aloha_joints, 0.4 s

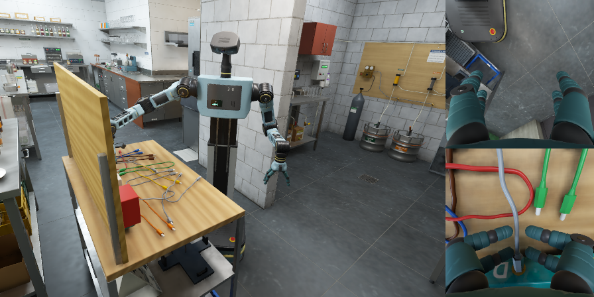R joints -22 62 17 77 64 -75 -57, 327 -616 882, 4 -4 -100, 79 61 1, 15, tips 19 -16 109, 19 15 109, -19 16 109, -19 -17 109. L joints -29 14 13 121 18 -95 -94, 271 339 835, 0 0 -100, 0 100 0, 112, tips 19 66 131, 19 -66 131, -19 -66 131, -19 66 131. Torso joints 814. Base. Camera 1507 61 1540, -92 -3 -39, -6 100 5
[-0.500, 0.243, 0.235, 2.111, 0.321, -1.652, -1.642, 1.00, 0.019, 0.066, 0.131, 0.019, -0.066, 0.131, -0.019, -0.066, 0.131, -0.019, 0.066, 0.131, -0.378, 1.073, 0.296, 1.346, 1.113, -1.306, -0.993, 0.14, 0.019, -0.016, 0.109, 0.019, 0.015, 0.109, -0.019, 0.016, 0.109, -0.019, -0.017, 0.109, 0.814, 0.000, 0.000, 0.000]

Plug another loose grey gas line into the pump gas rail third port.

[-0.500, 0.243, 0.235, 2.111, 0.321, -1.652, -1.642, 1.00, 0.019, 0.066, 0.131, 0.019, -0.066, 0.131, -0.019, -0.066, 0.131, -0.019, 0.066, 0.131, -0.429, 1.076, 0.348, 1.388, 1.117, -1.326, -0.979, 0.33, 0.019, -0.028, 0.111, 0.019, 0.027, 0.111, -0.019, 0.027, 0.111, -0.019, -0.027, 0.111, 0.814, 0.000, 0.000, 0.000]
